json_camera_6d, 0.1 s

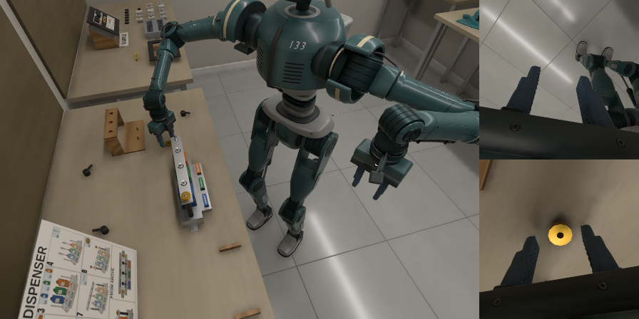R -304 -82 1203, 3 66 75, 49 -66 57, 52. L 313 70 704, 2 66 75, -71 -52 48, 46. Base. Camera 1687, -2 -67 -74
{"right": {"position": [-0.304, -0.082, 1.203], "rotation": [-0.869, -0.354, 0.346, 0.494, -0.659, 0.566], "gripper": 0.052}, "left": {"position": [0.313, 0.070, 0.704], "rotation": [-0.705, 0.540, -0.459, -0.709, -0.518, 0.479], "gripper": 0.046}, "base": [0.000, 0.000, 0.000]}

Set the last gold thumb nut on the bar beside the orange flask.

{"right": {"position": [-0.304, -0.072, 1.215], "rotation": [-0.869, -0.354, 0.346, 0.494, -0.659, 0.567], "gripper": 0.052}, "left": {"position": [0.313, 0.070, 0.704], "rotation": [-0.705, 0.540, -0.460, -0.709, -0.518, 0.479], "gripper": 0.046}, "base": [0.000, 0.000, 0.000]}
